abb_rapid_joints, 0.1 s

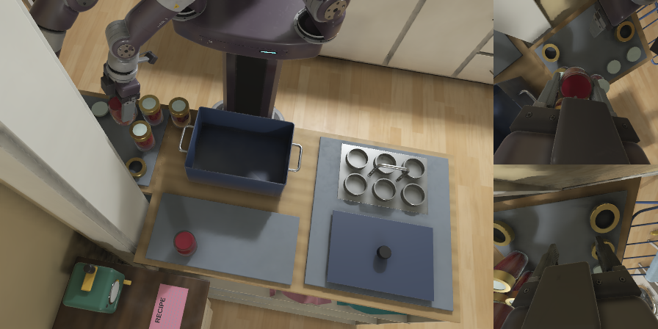R joints 31 47 20 74 0 40 -34, 463 -433 79, -1 1 -100, 4 -100 -1, 72. L joints -56 44 14 64 -7 40 17, 394 -283 188, 22 -20 -95, -70 -72 -1, 57. Torso joints 829. Base. Camera 869 96 1080, -39 -3 -92, -18 98 4
T_ROB_R: MoveAbsJ [31.2,46.6,20.1,74.2,-0.1,39.9,-33.6], vmax, fine, tool0;
T_ROB_R: g_MoveTo 72.2;
T_ROB_L: MoveAbsJ [-56.4,44.3,14.0,64.4,-6.6,40.4,16.6], vmax, fine, tool0;
T_ROB_L: g_MoveTo 57.2;
Set_torso [828.8];
Set_base [0.0,0.0,0.0];

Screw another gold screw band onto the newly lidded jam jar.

T_ROB_R: MoveAbsJ [34.0,56.7,15.5,62.8,-0.1,45.1,-34.5], vmax, fine, tool0;
T_ROB_L: MoveAbsJ [-57.6,55.3,11.5,54.7,-5.7,40.7,15.2], vmax, fine, tool0;
T_ROB_L: g_MoveTo 47.4;
Set_base [0.1,0.0,0.0];
